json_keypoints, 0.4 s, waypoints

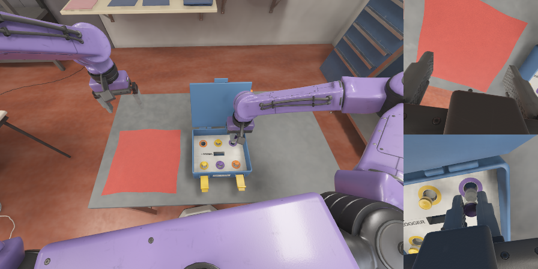R 418 -210 80, 0 0 -100, -14 -99 0, 18. L 513 184 254, 0 0 -100, 0 -100 0, 94. Base. Head -10 60. Camera 116 -11 676, 49 -9 -87, -17 -98 0
{"right": {"points": [418.0, -210.1, 199.6, 420.3, -190.9, 79.7, 414.9, -228.7, 79.6]}, "left": {"points": [513.5, 184.4, 374.5, 513.4, 127.4, 254.5, 513.5, 241.4, 254.5]}, "base": [0.0, 0.0, 0.000], "head": [-0.174, 1.047]}

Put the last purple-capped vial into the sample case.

{"right": {"points": [416.9, -209.0, 180.9, 418.9, -192.8, 60.9, 414.3, -224.7, 60.8]}, "left": {"points": [513.6, 184.1, 374.4, 513.7, 127.2, 254.3, 513.7, 241.2, 254.4]}, "base": [-0.1, 0.0, 0.000]}
